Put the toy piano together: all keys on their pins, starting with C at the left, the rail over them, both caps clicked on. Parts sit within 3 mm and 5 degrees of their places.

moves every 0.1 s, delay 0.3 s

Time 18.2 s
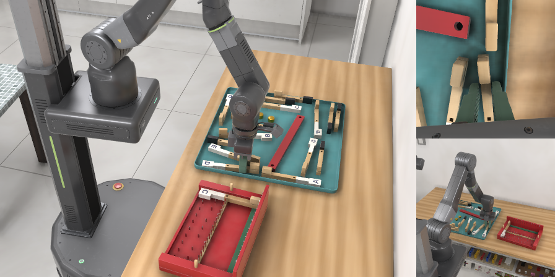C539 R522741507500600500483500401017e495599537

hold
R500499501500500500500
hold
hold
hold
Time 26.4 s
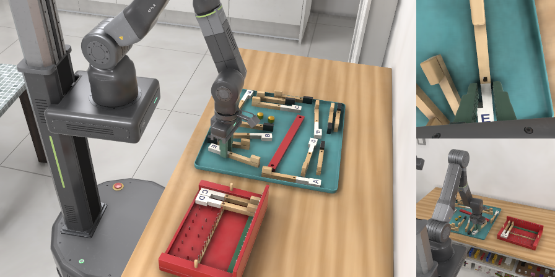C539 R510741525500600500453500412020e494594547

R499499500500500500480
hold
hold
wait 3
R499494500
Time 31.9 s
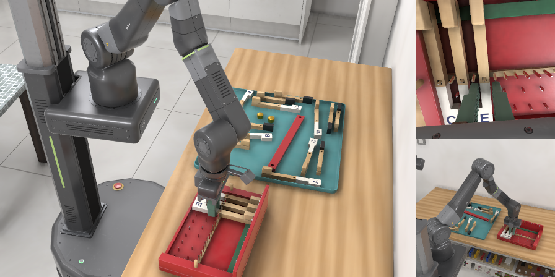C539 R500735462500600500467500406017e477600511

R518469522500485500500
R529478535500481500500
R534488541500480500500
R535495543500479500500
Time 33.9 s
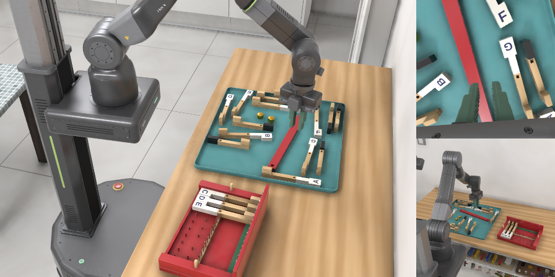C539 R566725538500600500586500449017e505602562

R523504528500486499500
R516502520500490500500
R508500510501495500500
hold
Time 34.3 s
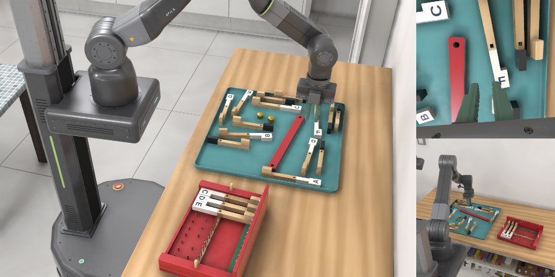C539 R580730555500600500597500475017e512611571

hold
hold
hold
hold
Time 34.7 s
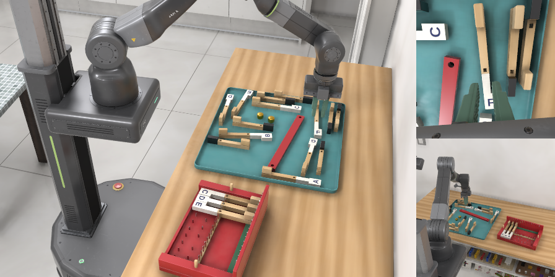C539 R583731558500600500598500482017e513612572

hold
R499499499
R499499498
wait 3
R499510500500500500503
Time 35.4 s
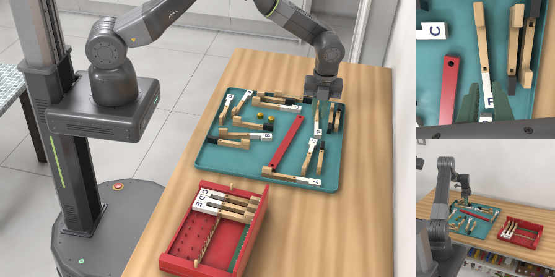C539 R583731558500600500598500482017e513612572

R499521500
R500522500
R500516500
R499508500
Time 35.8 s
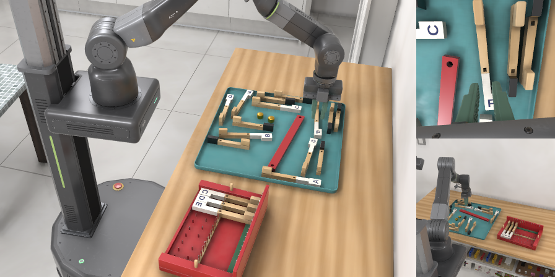C539 R583735558499600500598501482017e515615572

hold
R499499500500499499500
hold
hold
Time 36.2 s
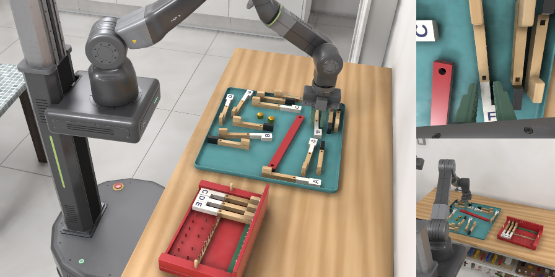C539 R583740558500600500598501482020e517618572

hold
R499499499500500500480
hold
hold
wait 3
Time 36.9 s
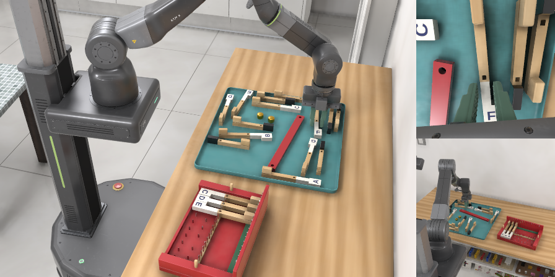C539 R583740558500600500598500483014e517618572

R499493500
R499483500
R498471500500502500500
R498463499500505500500
R493460492500510500500
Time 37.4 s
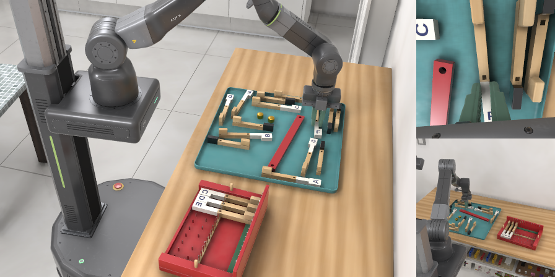C539 R583737558500600500598500483011e515616572

R484461481500515500500
R475468471500518500500
R469480464500519501500
R466490461500519501500
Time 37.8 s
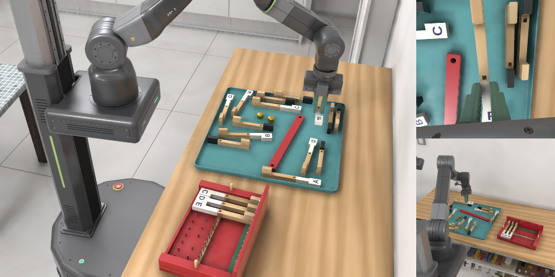C539 R581722555501600500596500472011e507605570

R465496460500519500500
R465499459500520500500
R465499459500520500500
R465499459499519500500
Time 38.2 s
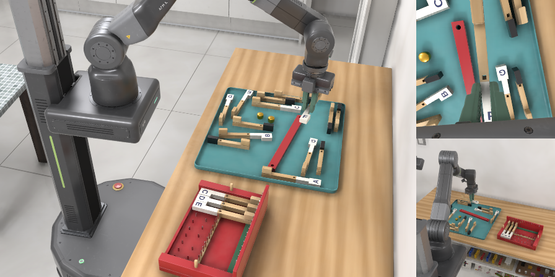C539 R567715539500600500584500445011e499596561

R465499460499519500500
R465500460500519501500
R465500460500519501500
R465499460500519500500
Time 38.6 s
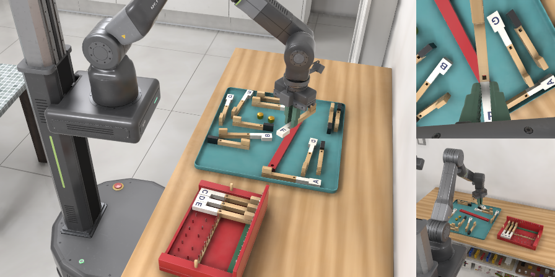C539 R552715521501600500563500423011e492591551

R465499460500519500500
R465500460499519500500
R465500460499519500500
R465501460500519500500
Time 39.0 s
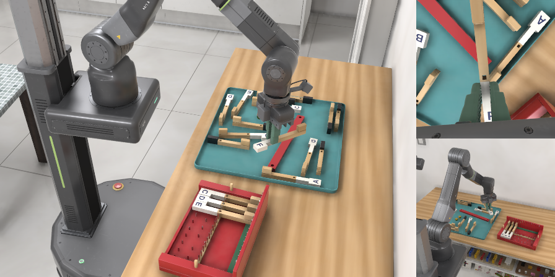C539 R535715501500600501534501406011e485589541

R465503460500519501500
R465503460499519501500
R465503460499520500500
R467503462500519500500
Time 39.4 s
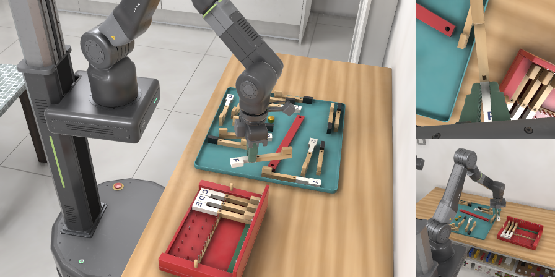C539 R521715485501600501509501400011e479588531

R469503464500517500500
R473501470499515500500
R479500478499511500500
R488499487500506500500
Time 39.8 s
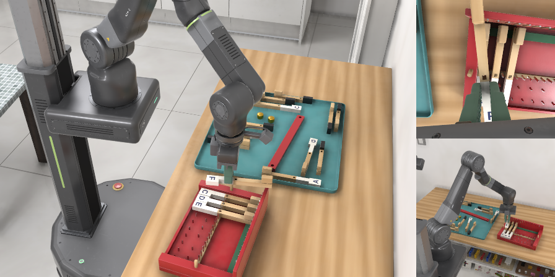C539 R506717467500600501480501402011e473591520

R495499496500503500500
hold
hold
hold
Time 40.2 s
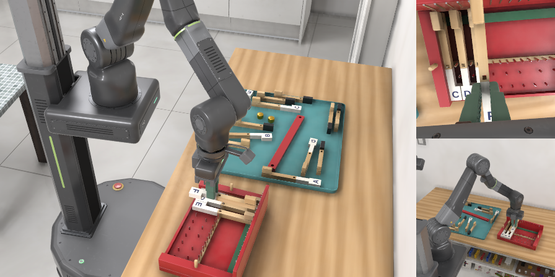C539 R499718458501600500466501406011e470591516

hold
hold
hold
R500499502
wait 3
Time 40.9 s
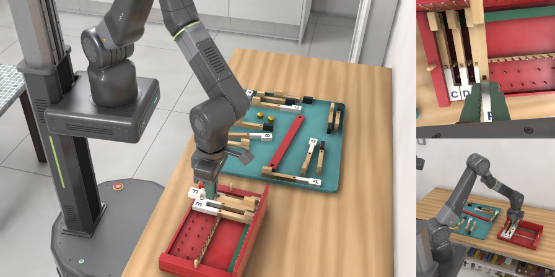C539 R499718459500600500465500406011e470591516

R499508501500499500500
R499516501
R499517501
R499514501499500500500
R499511501
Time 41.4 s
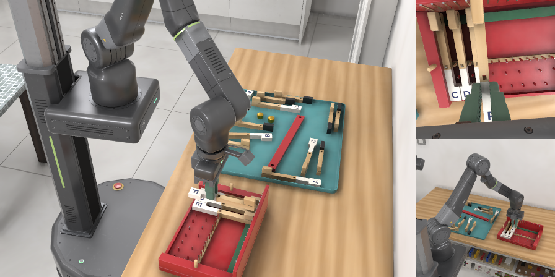C539 R499721459500600500466500406011e472593514

R499509501
R499509501
R500508501
R500508501
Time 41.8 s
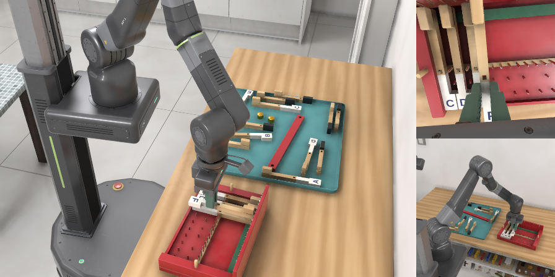C539 R499726459500600500466500406011e474596512

R499509501
R499510501
R500509501
R500504502
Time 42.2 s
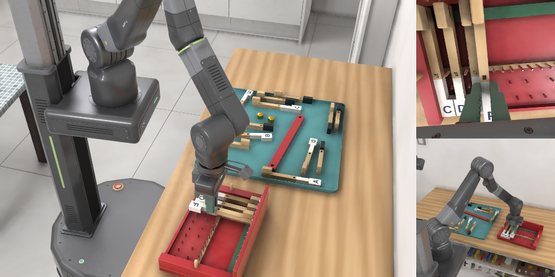C539 R499731459500600500466500406011e476599510

hold
R499499501
hold
R499499501500499500510
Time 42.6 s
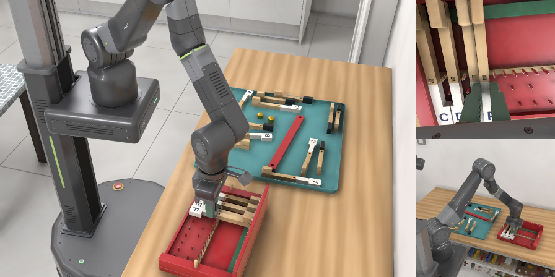C539 R499734459500600500466500406011e477600509

R499499501500500500506
R500499501500500500500
hold
R499497501
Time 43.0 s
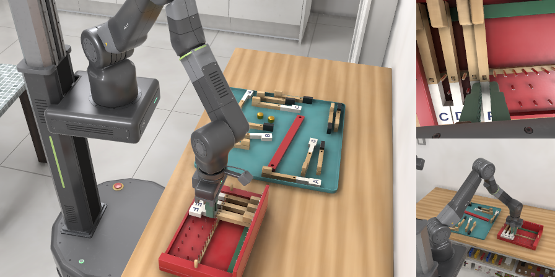C539 R499734459500600500467500406011e477600509

R499488501
R500477502500501500500
R504469505500506500500
R509467510500512500500
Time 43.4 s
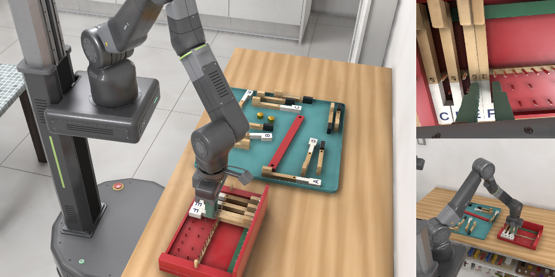C539 R499732459500600500467500406017e476599510

R521473520500517500500
R532481531500521500500
R538489536500523500500
R539495537500523500500
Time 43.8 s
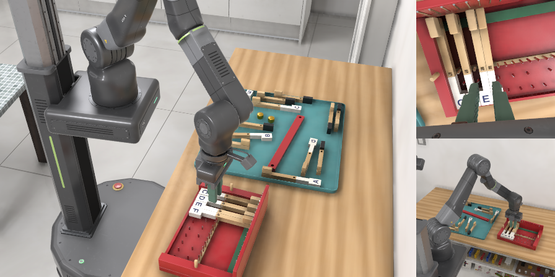C539 R504719464500600500452500412017e474592518

R539498537500523500500
R539499538500524499500
R539502538500524499500
R539505537500523499500
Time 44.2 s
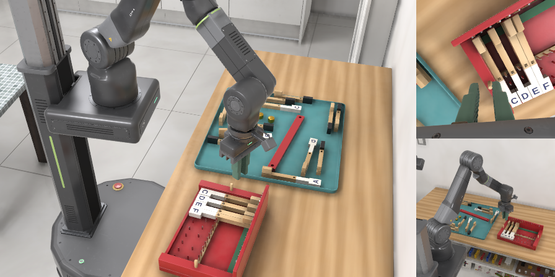C539 R521716479499600499424499435017e481591529

R539509536501523500500
R538512536501524500500
R537515536500524499500
R537516535500523499500
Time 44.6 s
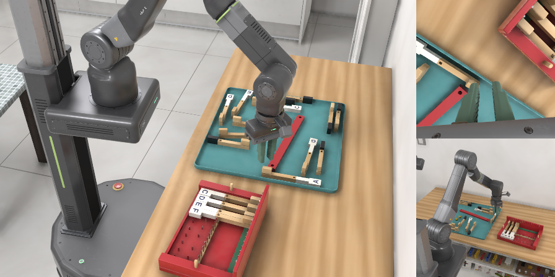C539 R539719496499600500406499466017e490594538

R538515535500523499500
R537515535500523499500
R535512534500522499500
R533508531500521500500
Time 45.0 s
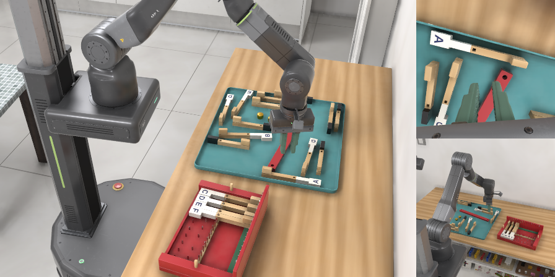C539 R556726511500600500400500501017e501601546

R526504524500516500500
R518502517501511499500
R508500509501506499500
R502499503
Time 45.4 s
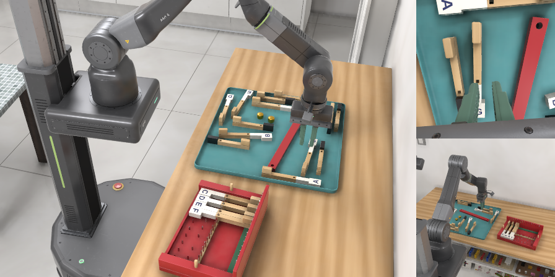C539 R571730524499600499405499531017e509609553

hold
hold
hold
hold
hold
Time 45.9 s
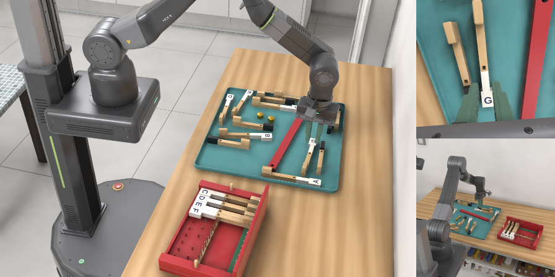C539 R573731527500600500407500536017e510610554

R498499499
hold
R499499499
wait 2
R500512500500500500503
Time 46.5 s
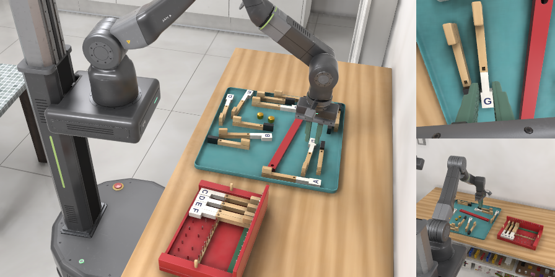C539 R573730526500600500407500536017e510610554

R500524500
R500525500
R499517500
R499509500
hold
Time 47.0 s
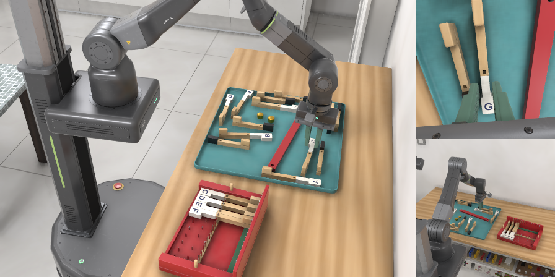C539 R573737526499600500407499536020e513615553

hold
hold
hold
hold
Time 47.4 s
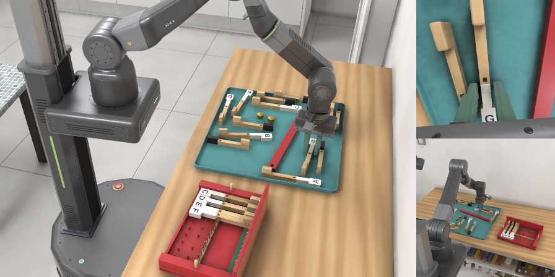C539 R573741526500600500407500536020e514616553

R499499500500500500480
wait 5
R499493500
R499483500
R499472500499498500500
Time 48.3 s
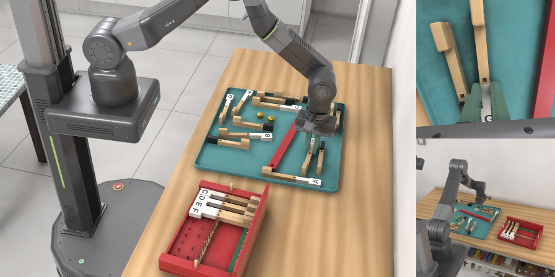C539 R573741526500600500407500536011e514616553

R498464500499495500500
R492460494500490500500
R483461484500484500500
R474468475500481500500
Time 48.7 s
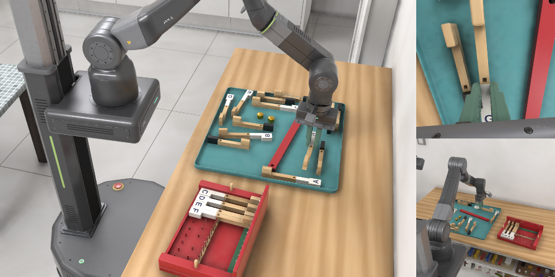C539 R573728526500600499405500530011e510609554

R466479468500479500500
R462489464500479500500
R461496463500479501500
R461499463500478501500
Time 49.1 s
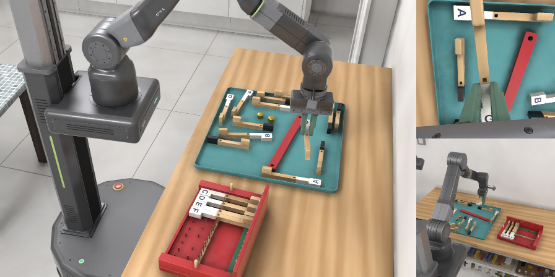C539 R563716516500600500400500505011e499598549

R461500463500478500500
R461499464500479500500
R461499464499479500500
R461500463499479500500
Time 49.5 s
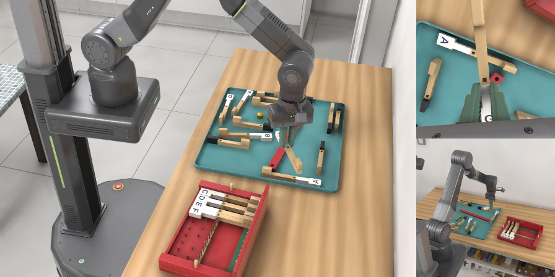C539 R546716499500600500404500472011e491594540

R461500463500479500500
R461501464500478501500
R461503464499478501500
R461503464499479500500
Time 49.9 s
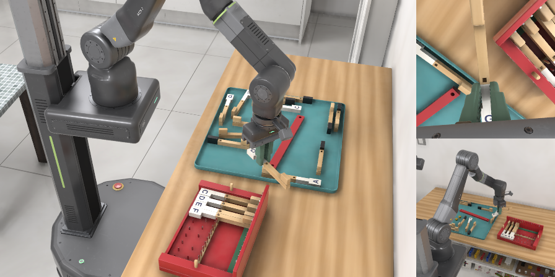C539 R526716481501600501420501440011e483592531

R461503464500479500500
R462503465500479500500
R465503467499480500500
R470501473499483500500
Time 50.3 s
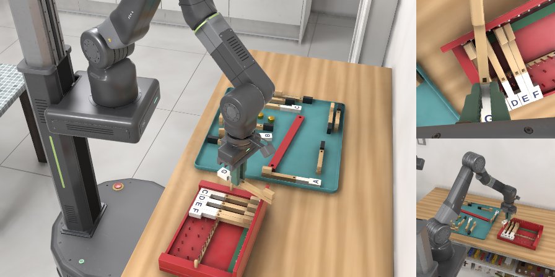C539 R511717466500600501441501419011e476592520

R477500480499488500500
R486499488499493500500
hold
R499499501500499501500
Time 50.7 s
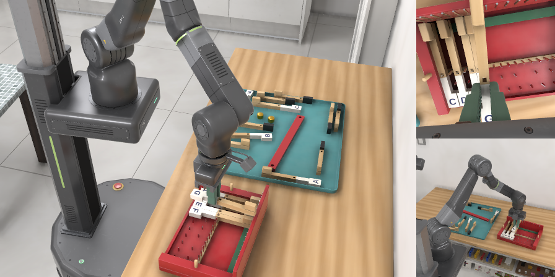C539 R498719454501600500463500407011e470594513

hold
hold
hold
hold
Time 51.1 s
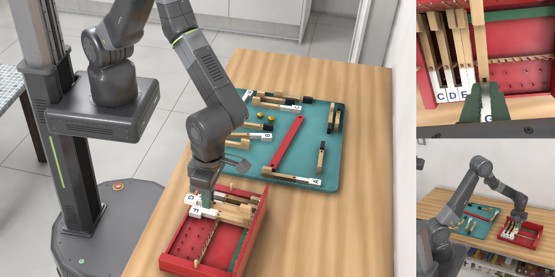C539 R497719452500600500466500406011e470594512

hold
hold
R500499502
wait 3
R499510500500499499500
R499520500
R499522501
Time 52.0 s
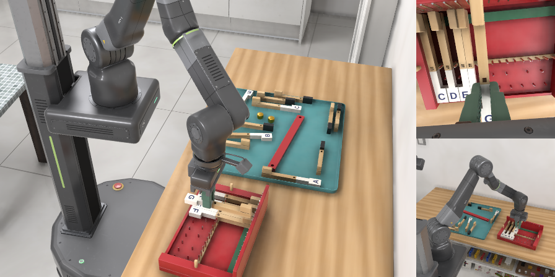C539 R497719453500600500466500406011e470594512

R499519501
R500514501
R500511501
R499508501
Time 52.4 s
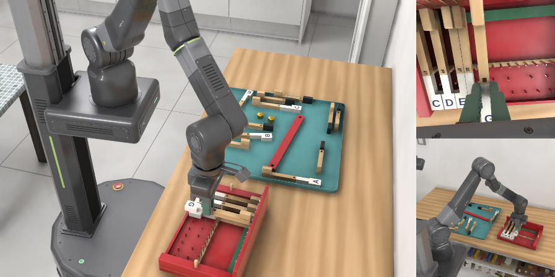C539 R497727453500600500466500406011e473599508

R499508501
R499508501
R500507501
R500506502
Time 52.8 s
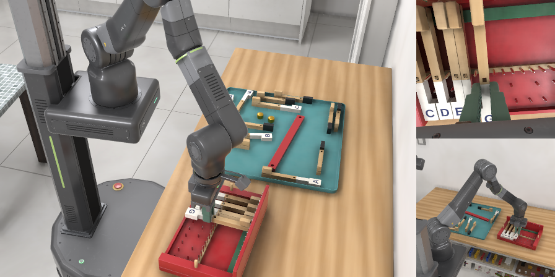C539 R497732452500600500467500406011e474601506

R499505502
R499503501
hold
hold
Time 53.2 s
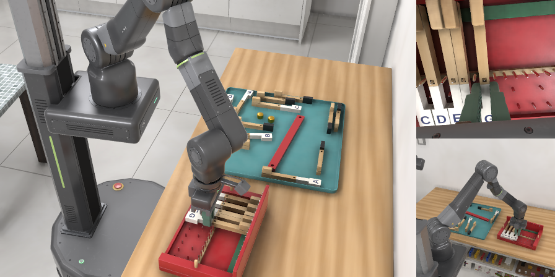C539 R497736453500600500467500406011e475603505

R499499501500500500510
R499499501500500500506
hold
hold
hold
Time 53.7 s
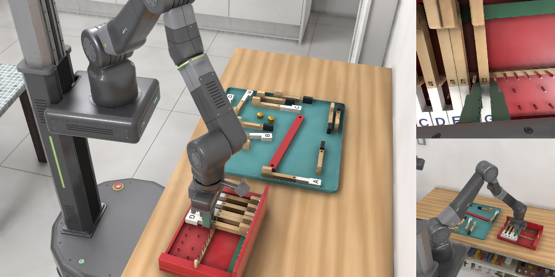C539 R497736453500600500467500406011e476604505

hold
R500497501
R500487501
R500475502
